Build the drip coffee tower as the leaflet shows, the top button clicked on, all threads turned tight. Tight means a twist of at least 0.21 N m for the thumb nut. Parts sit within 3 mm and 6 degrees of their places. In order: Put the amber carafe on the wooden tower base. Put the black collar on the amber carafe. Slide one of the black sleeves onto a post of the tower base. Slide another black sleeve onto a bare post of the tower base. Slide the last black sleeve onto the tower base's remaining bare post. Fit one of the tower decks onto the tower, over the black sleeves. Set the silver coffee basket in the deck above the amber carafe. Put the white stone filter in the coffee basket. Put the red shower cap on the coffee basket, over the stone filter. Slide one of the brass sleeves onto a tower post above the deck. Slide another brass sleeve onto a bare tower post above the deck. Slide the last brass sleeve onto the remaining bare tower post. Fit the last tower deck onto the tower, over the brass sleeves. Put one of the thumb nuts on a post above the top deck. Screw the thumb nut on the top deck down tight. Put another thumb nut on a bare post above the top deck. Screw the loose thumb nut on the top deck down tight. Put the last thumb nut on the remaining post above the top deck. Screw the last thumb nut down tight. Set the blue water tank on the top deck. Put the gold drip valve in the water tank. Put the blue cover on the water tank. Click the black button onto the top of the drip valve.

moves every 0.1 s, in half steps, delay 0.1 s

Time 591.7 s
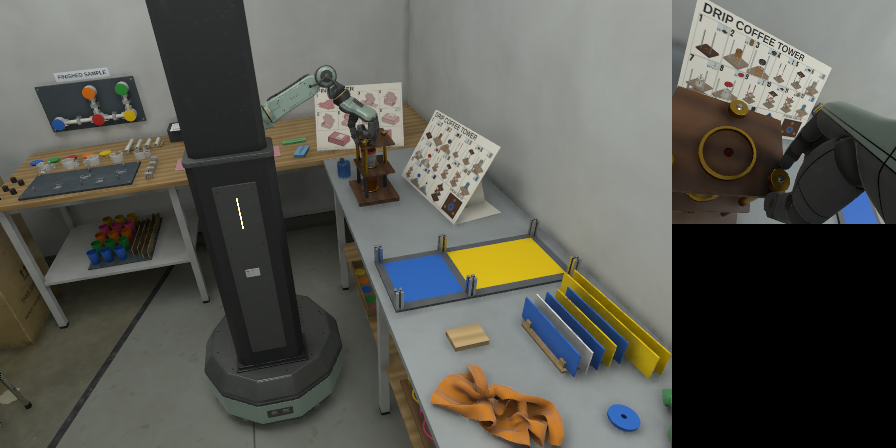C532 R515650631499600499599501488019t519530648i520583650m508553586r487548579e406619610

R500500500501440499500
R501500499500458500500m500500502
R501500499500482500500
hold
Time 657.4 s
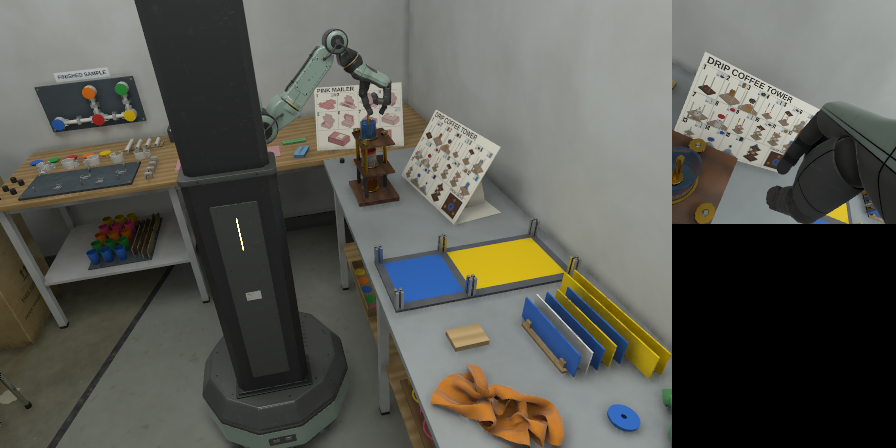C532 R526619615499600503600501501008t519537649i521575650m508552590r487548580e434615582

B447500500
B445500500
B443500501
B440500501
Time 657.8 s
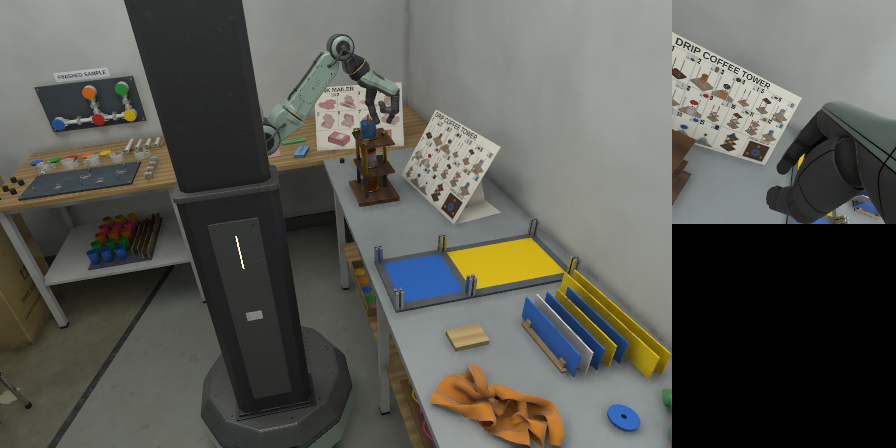C532 R530619591499600503600501501008t519537649i521575650m508552590r487548580e438615558

R500500500 B438500500
B437500500
B436500500
B435500500
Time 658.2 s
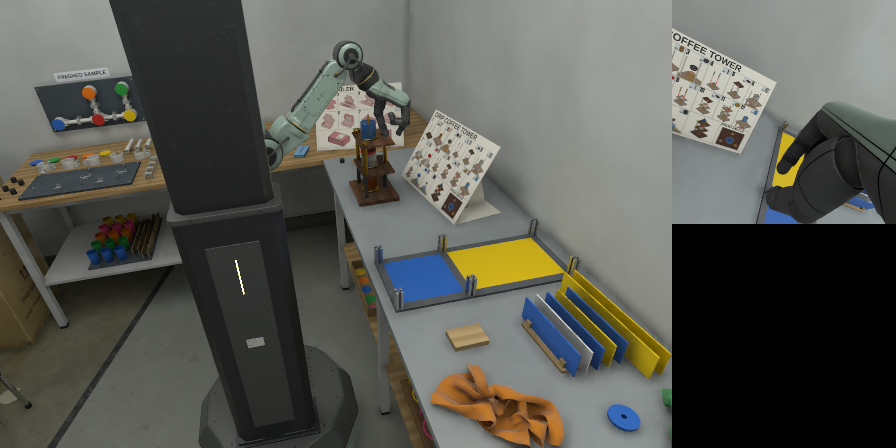C532 R535619565499600503600501502008t519537649i521575650m508552590r487548580e443615531

B434500500
B433500501
B433500501
B433500500
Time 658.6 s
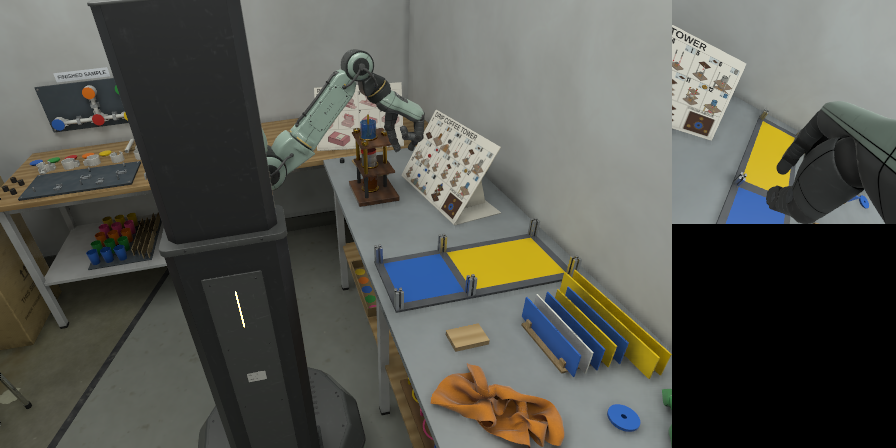C532 R540619536499600503600501502008t519537649i521575650m508552590r487548580e448615502

B434500500
B434500500
B435500500
B437500500
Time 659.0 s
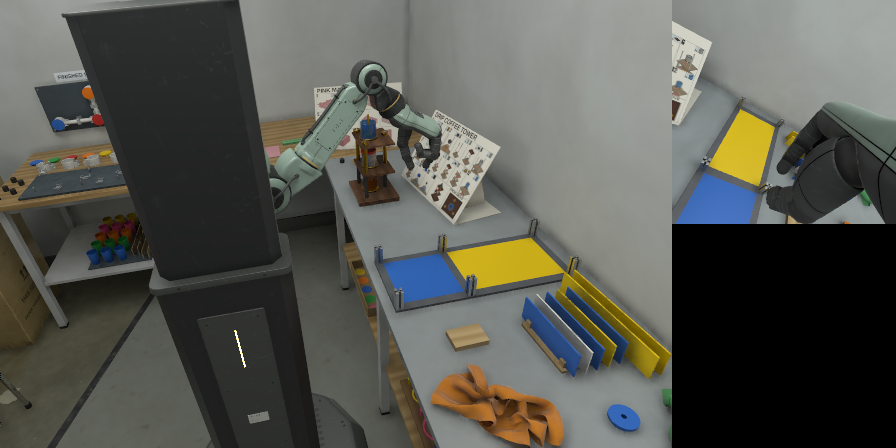C532 R546619507499600503600501502008t519537649i521575650m508552590r487548580e454615474

B438500501
B440500501
B442500500
B444500500
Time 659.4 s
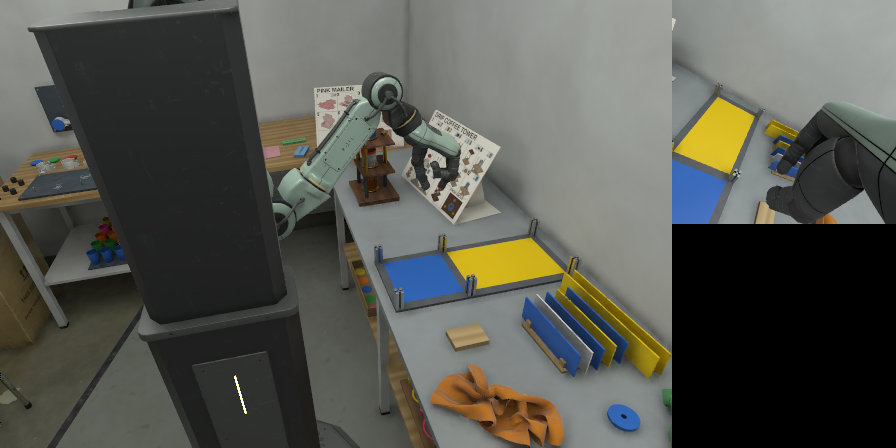C532 R551619481499600503600501502008t519537649i521575650m508552590r487548580e458615448

B446500500
B449500500
B452500500
B456500500
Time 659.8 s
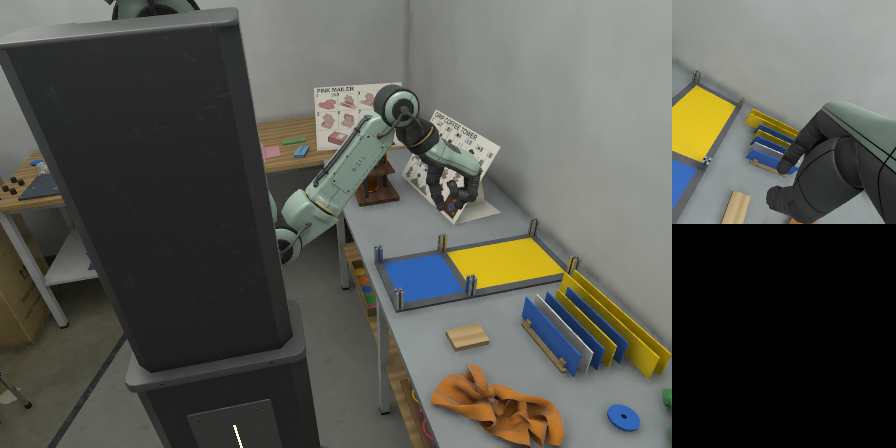C532 R555619458499600503600501502008t519537649i521575650m508552590r487548580e463615425

B459500500
B462500500
B466500501
B470500501
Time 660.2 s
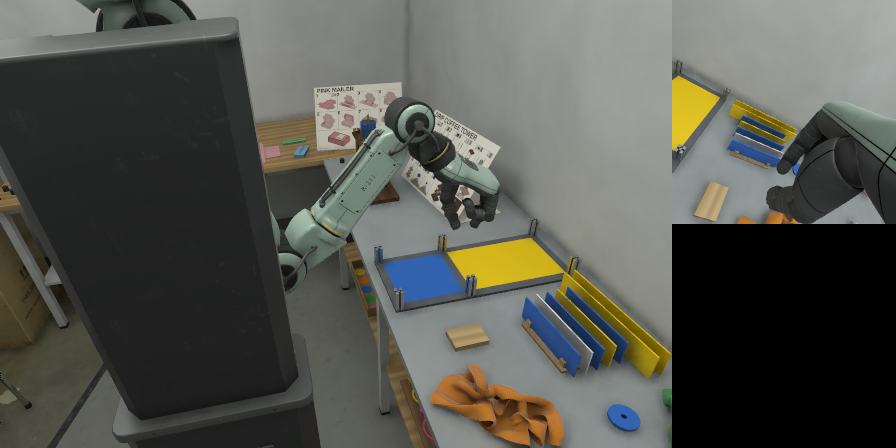C532 R558619440499600503600501502008t519537649i521575650m508552590r487548580e466615409

B474500500
B478500500
B482500500
B486500500
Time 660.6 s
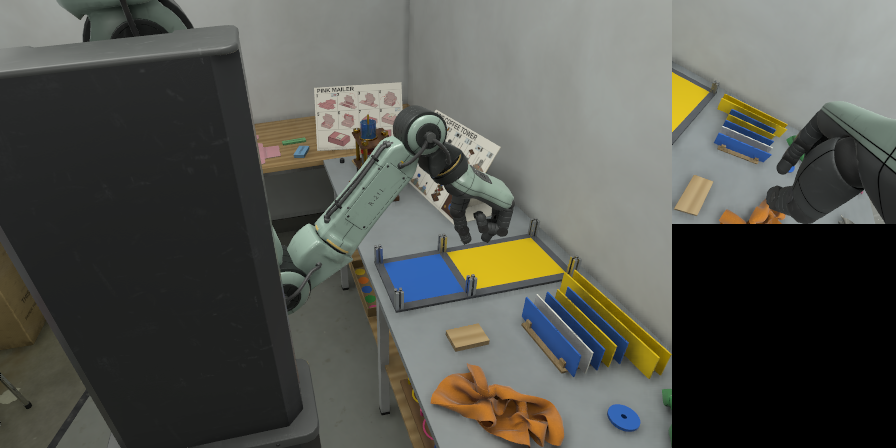C532 R560619430499600503600501502008t519537649i521575650m508552590r487548580e467615399

B490500500
B495500500
hold
hold
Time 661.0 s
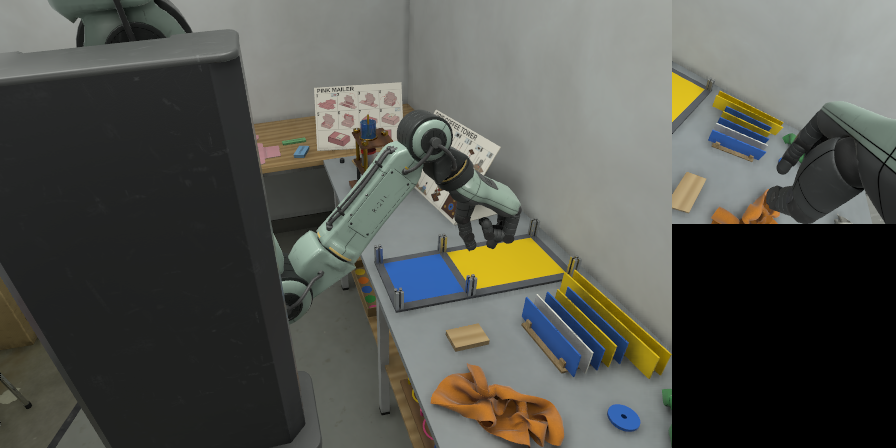C532 R561619426499600503600501502008t519537649i521575650m508552590r487548580e468615396

R513502496i500501500
R531506486500502500500t500496500i499504500
R554508474500504500500t500492500i499507500
R571510469500504500500t501489500i499510500
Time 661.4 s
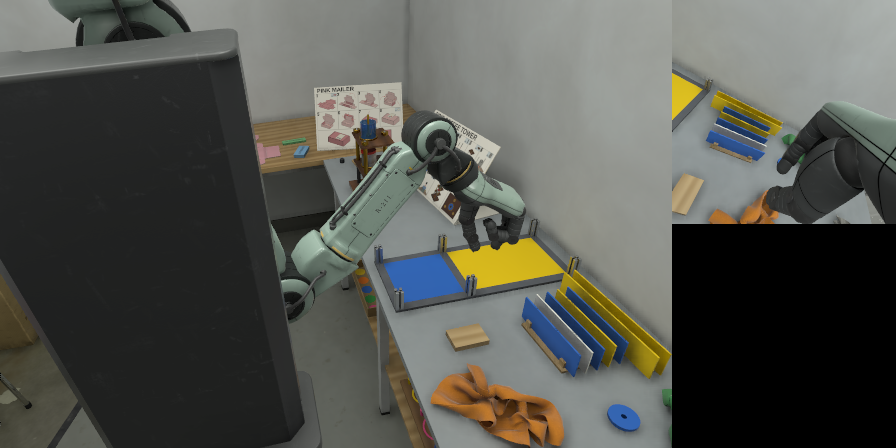C532 R565620425499600503600501501011t519535649i521578650m508552590r487548580e472614396

R583514465499504499500t500489500i499511500
R592516462499504499500t500489500i499511500
R595516459499506499500t500489500i500511500
R596514457499506499500t500488500i500511500
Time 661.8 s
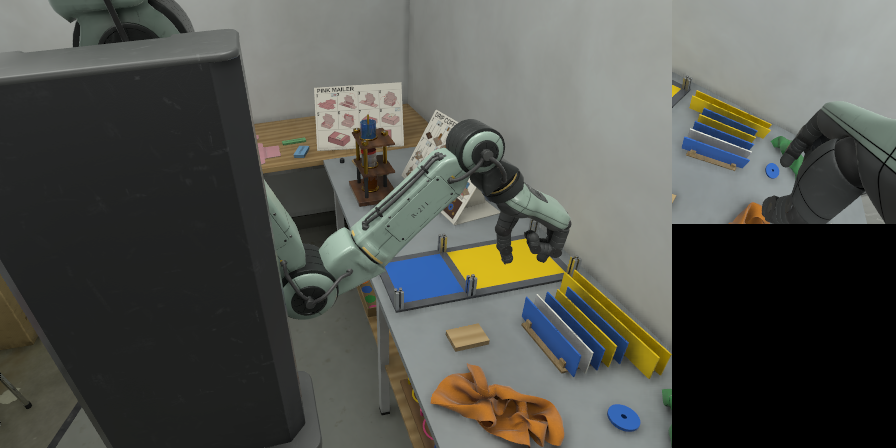C532 R584623416499600502600501498031t519522649i519591650m508552590r487548580e484610395

R595514459500506497500i500509500
R595516459499506496500
R595516459497506497500
R595516459
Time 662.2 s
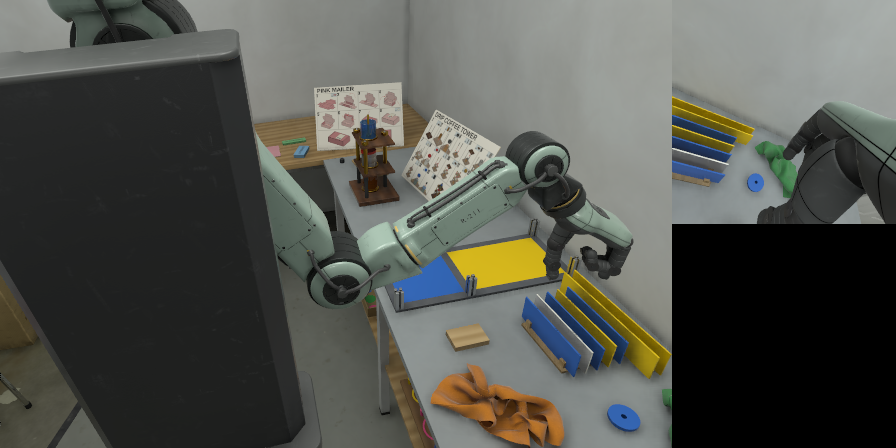C532 R605627407499600501600501494046t519512649i519601650m508552590r487548580e499602394

R593516460500504497500
R590514460499506496500
R579512466499506496500
R562510472
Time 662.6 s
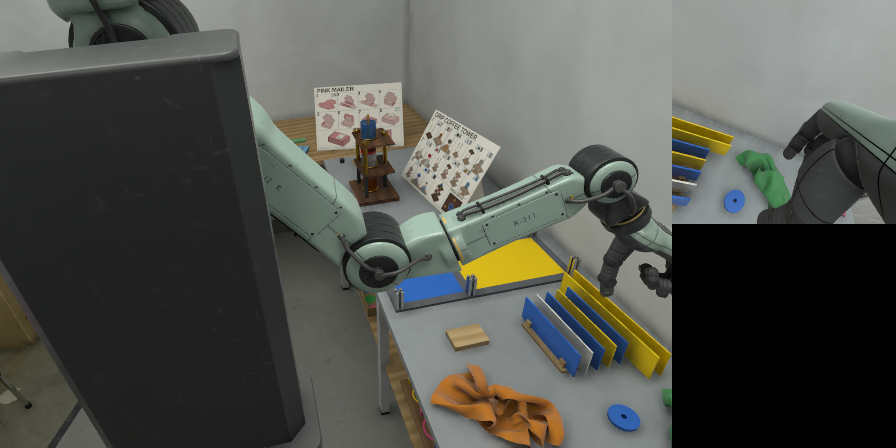C532 R625630398499600500600501490046t519512649i519601650m508552590r487548580e513592391

R541512482499502499500
R523516491499502499500
R508518497
R500516500
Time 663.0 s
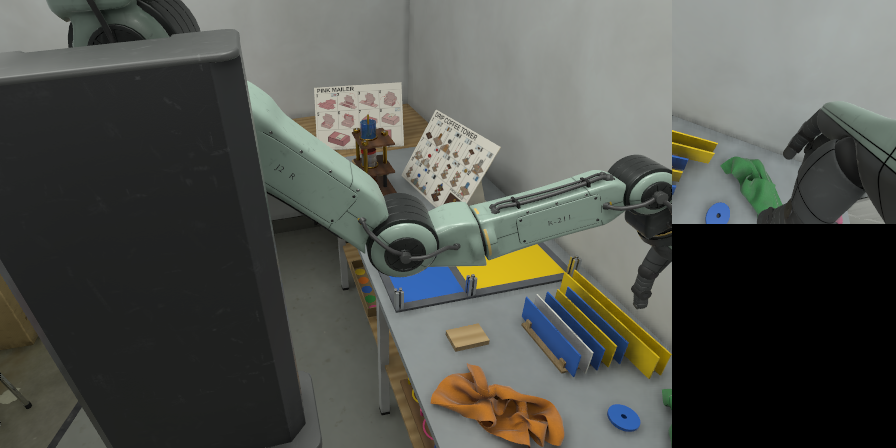C532 R633634395499600500599501489046t519512649i519601650m508552590r487548580e518587390

R499510501
hold
hold
hold
R500504500
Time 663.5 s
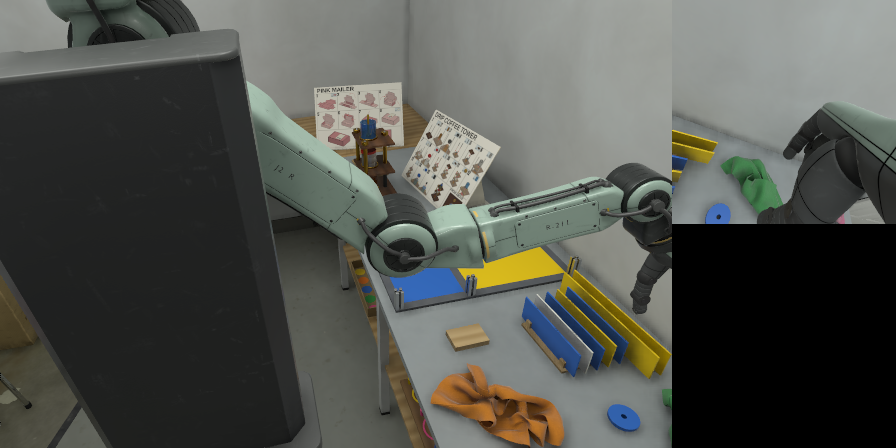C532 R633635395499600500599501489046t519512649i519601650m508552590r487548580e517588390

R500514500e499516499
R499524499e499530499
R499534499e499540499
R500542500e500542500
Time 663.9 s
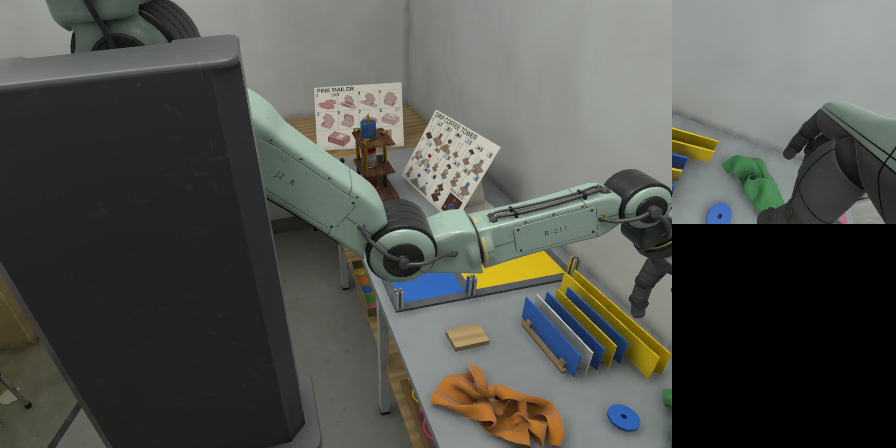C532 R633639395500600500599500489046t519512649i519601650m508552590r487548580e517593390

R500550500e499544501
R500554500e497544500
R500548500e499544501
R500544500e499544501
